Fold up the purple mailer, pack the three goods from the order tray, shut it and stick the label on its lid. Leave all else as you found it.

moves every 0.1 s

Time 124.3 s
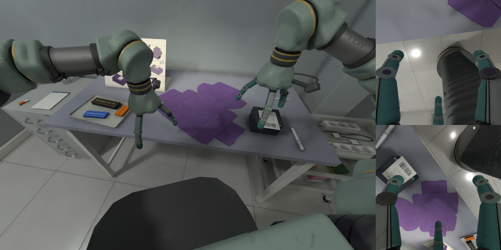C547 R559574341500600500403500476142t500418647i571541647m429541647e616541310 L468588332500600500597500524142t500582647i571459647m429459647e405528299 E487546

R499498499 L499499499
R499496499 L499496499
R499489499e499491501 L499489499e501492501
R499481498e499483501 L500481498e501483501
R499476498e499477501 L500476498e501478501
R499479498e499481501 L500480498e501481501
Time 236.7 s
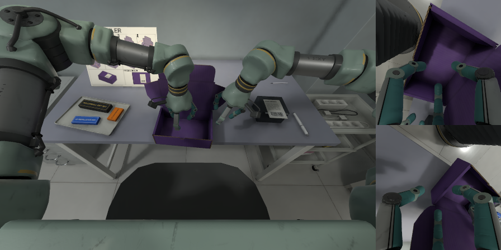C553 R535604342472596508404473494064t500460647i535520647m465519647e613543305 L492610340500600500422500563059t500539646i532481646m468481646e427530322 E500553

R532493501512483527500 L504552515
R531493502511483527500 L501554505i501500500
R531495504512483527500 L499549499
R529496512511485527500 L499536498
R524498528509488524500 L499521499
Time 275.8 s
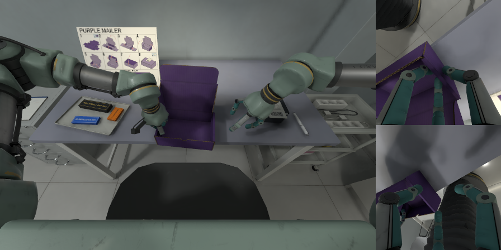C553 R548606336468594510534521408074t500455647i539523646m461522647e624534292 L470619337501599517401499512017t500518647i514492647m486492647e403538316 E500553

R515507567508467503500 L497500499t500484493i482511489m518510490
R514506567508468503500 L497499499t500483492i481511488m519511489
R514506566508468504500 L499499502500499499500t500485493i486510491m513509492
R514505563508470503500 L503499510500496500500i489511492m510510493
R513505557508472503500 L506499520500493500500m509510493
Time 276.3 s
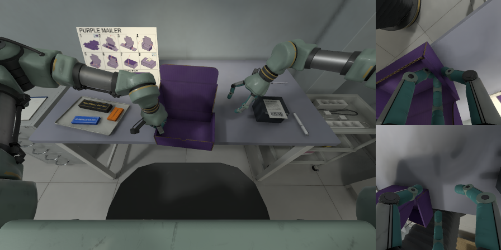C553 R554609362460592503567531433074t500455647i539523646m461522647e614540304 L469619337501599517401500511005t500514645i506494643m494494643e403538315 E500553

R509503539506481502500 L509499527501491500500t500485492
L510499528501491500500
L507499520
Li490511492m508511493
R500498499
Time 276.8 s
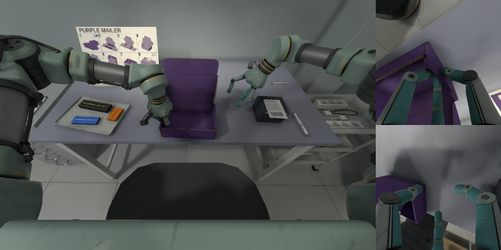C553 R556610374458591499579537451074t500455647i539523646m461522647e607543310 L472619347499598517400499500005t500514645i506494643m494494643e409539318 E500553

L499499499500500499500
Lm507512493
hold
B501501500
Li491512493m507513494 B506507499
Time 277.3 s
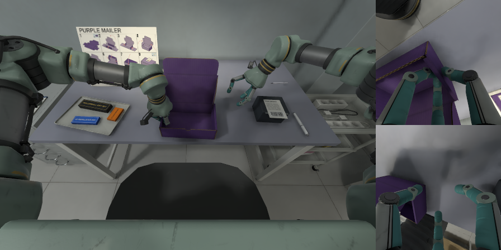C553 R557610375458591500579537450074t500455647i539523646m461522647e607543310 L472619348500598517400500500005t500514645i507495643m494494643e409539318 E500553

B515518498
L498499501 B524528497
B525529497
Lm505513493 B519522498
hold
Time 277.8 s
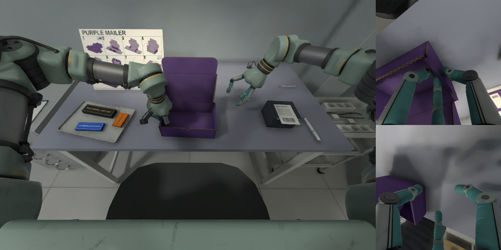C554 R557611374458591499579536450074t500455647i539523646m461522647e608543309 L473619348501599517400501500005t500515646i507495644m494495643e410539316 E500553

hold
hold
Lt500483491i493511493m505513494
hold
hold
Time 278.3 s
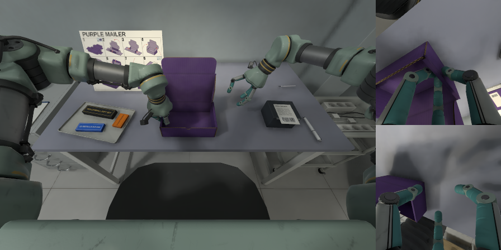C553 R556610375457591500579537451074t500455647i539523646m461522647e606543311 L472619348499598518400499500005t500515646i506495644m493495643e408539319 E500553

hold
hold
hold
Li494511494m504513494
hold
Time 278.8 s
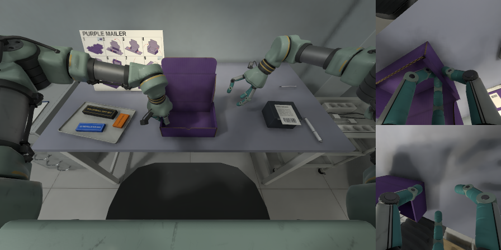C553 R557610375458591500579537450074t500455647i539523646m461522647e607543310 L472619348499598517400500500005t500515646i506495644m493495643e409539318 E500553

hold
Lt500489495i496506497m504506497
L499498499t500498499i499501499m500501499
L499497499t500501500i501500500m499499500
L499494498t500503500i502499500m498499500
L501481496t500503500i503499500m497499500
L500467492t500506500i509496501m492497501
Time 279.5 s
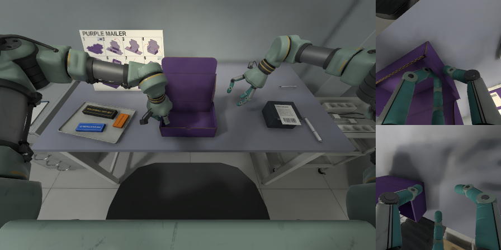C553 R557610375458591500579537450074t500455647i539523646m461522647e607543310 L472618347500599517400500500011t500519646i508494644m491494644e408538318 E500553

L488460490499497500500t500515500i518491502m483492502
L473465490498494500500t500521500i524487502m477487502
L454476492497490499500t500521500i524487501m476487502
L443486494496489499500t500513500i516491501
L435495495495488499500i509495500m489494500
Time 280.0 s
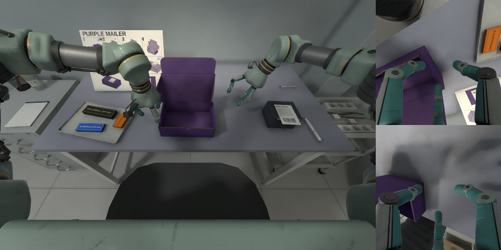C553 R557610375458591500579537450074t500455647i539523646m461522647e607543310 L460605344499599515400500491066t500543647i535480646m465480646e397531310 E500553

L434499495496488499500m495497500e455503467
L434502495496489499500m498499500e457504465
L435503495497490499500e461506465
L435504495496490499500e465506465
L435505494496490500500e468509466
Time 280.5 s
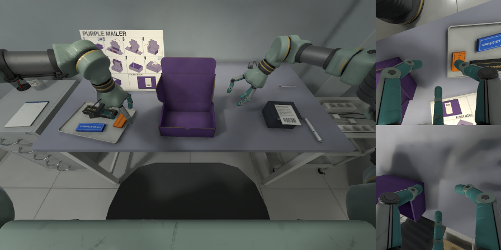C553 R557610375458591500579537450074t500455647i539523646m461522647e607543310 L432606342499600508403501475074t500545647i538477646m461477646e378533294 E500553

L435505494497490500500e472509467
L435504494497490500500e475509468
L435504495497490499500
L435504495496490499500
L435504495496490499500
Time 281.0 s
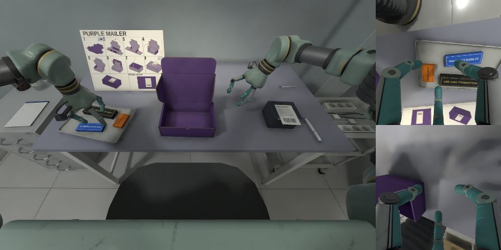C553 R557610375458591500579537450074t500455647i539523646m461522647e607543310 L404608340500600503408501460074t500545647i539477646m461477646e367537279 E500553

L439504494497491500500
L457502496498494500500
L479501497
hold
hold
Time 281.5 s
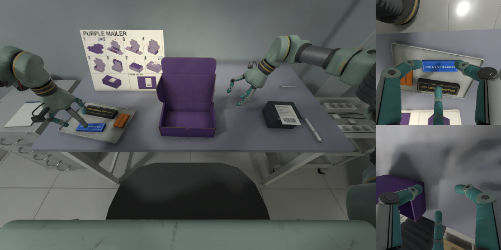C553 R557610375458591500579536450074t500455647i539523646m461522647e607543310 L387610338501600500412501453074t500545647i538477646m461477646e363539273 E500553

hold
L501498499
hold
hold
L501497500
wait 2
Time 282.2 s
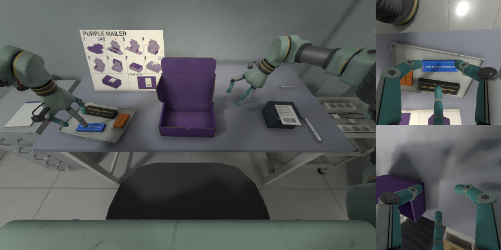C553 R557610375458591500579536450074t500455647i539523646m461522647e607543310 L387610338501600500412500453074t500545647i538477646m461477646e363539273 E500553

hold
L500510502
L499521507t500496500i495503500m505503500
L498531510500499500500t500498500i499501500m502501500
L498531511t500495499i494504499m506503499
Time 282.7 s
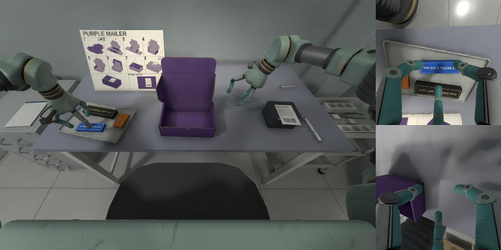C553 R557610375458591500579536450074t500455647i539523646m461522647e607543310 L387617341501600500412500453068t500542647i536479646m463479646e364541276 E500553

L499527507t500501500i501500500m499500500
L500521503e505506510
L501517500m498499501
L501515499
L501510503
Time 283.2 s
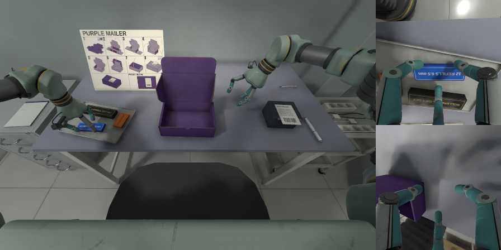C553 R557610375458591500579536450074t500455647i539523646m461522647e607543310 L387626343501600500412500452070t500543647i537479646m463479647e366544279 E500553

L501504507
L501499512
L501499511
L501503505
L501507498
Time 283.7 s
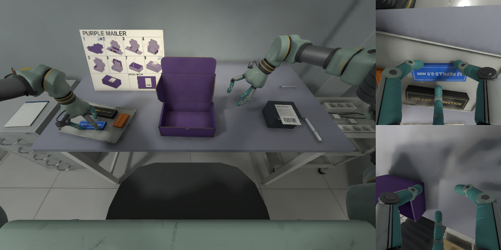C553 R557610375458591500579536450074t500455647i539523646m461522647e607543310 L387628347501600500412500452070t500543647i537479646m463479647e368545282 E500553

L500506495
L500504495i500499500
L500500498
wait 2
Lt500496500i497502500m504502500
Lt500488500i490506500m511506500
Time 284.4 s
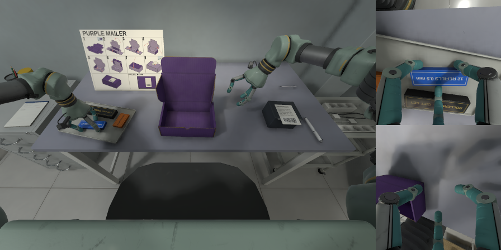C553 R557610375458591500579536450074t500455647i539523646m461522647e607543310 L387629346501600500412501452069t500543647i537479646m463479647e367546282 E500553

Lt500488500
Lt500488500i490506500m511506500
Lt500499500i499500500m503502499
Lt500496498i496501498m508505497
Lt500493497i492503497m513508495
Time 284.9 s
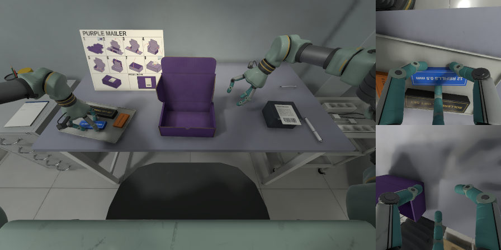C553 R557610375458591500579536450074t500455647i539523646m461522647e607543310 L387629346501600500412501452054t500534647i530484647m468481647e367546282 E500553

Lt500491497i490503497m514509495
L500496499
L500484499t500493498m512508496
L500469499i491501498
L501452499m512509496
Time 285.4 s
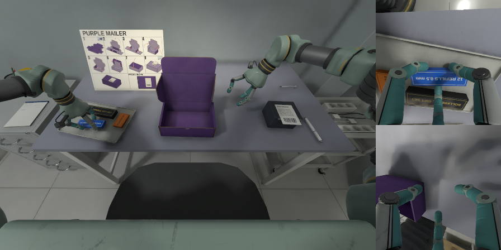C553 R557610375458591500579536450074t500455647i539523646m461522647e607543310 L387626346501600500412500452051t500532646i528485646m469482647e367544281 E500553

L504444498500501501500
L519447497500506501500
L537457496500512500500
L555473495500517500500i491500498e513483517
L564486494500520500500e517486523
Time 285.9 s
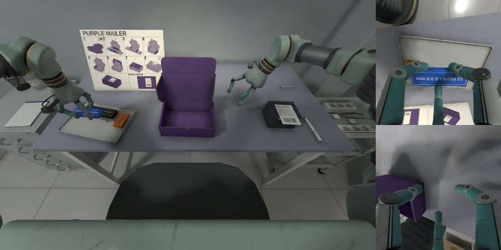C553 R557610375458591500579536450074t500455647i539523646m461522647e607543310 L394607345500600500408500460051t500532646i528485646m468482647e368536281 E500553

L568495494500522500500
L569498493500522500500i492504497m513507496
L569498493500523500500
L568498493500522500500
L568498493500523499500
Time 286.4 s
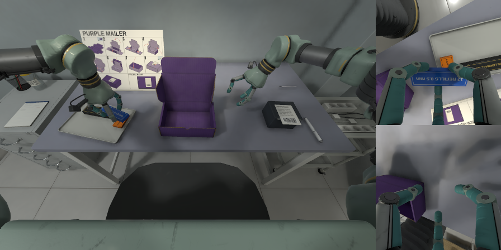C553 R557610375458591500579536450074t500455647i539523646m461522647e607543310 L426605343499600500400499495050t500532646i528487645m468482647e377532293 E500553

L568499493499524499500e539494537
L568498492500527499500i492501498m513508496e542493536
L566499491500530500500
L564499490500533499500
L561500490500535499500
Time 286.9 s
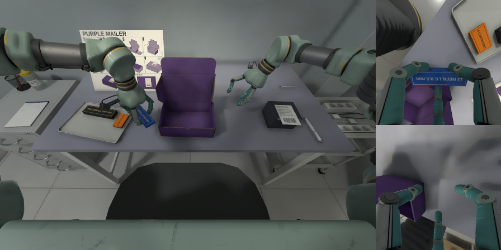C553 R557610375458591500579536450074t500455647i539523646m461522647e607543310 L452605340499600500405499530050t500532646i527487645m469482647e394529308 E500553

L559500492500535499500i492500498m512509496
L558500495500534500500
L556500503500529500500
L553500509500524500500
L549501517500517499500
